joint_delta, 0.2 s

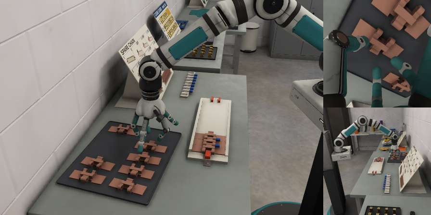R joints 3 47 78 4 54 35, 704 -22 54, 2 6 -100, 76 -66 -2, 54, tips 0 -35 146, 112 -37 129, 20 28 146, -21 28 146, -109 -35 133. Torso joints 712. Base. Camera 764 912 703, -9 -86 -50, -99 11 -2

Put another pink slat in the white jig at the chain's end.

R499515500501485500499t500501500i499501500m500499500r500499500l496499496 B500500500
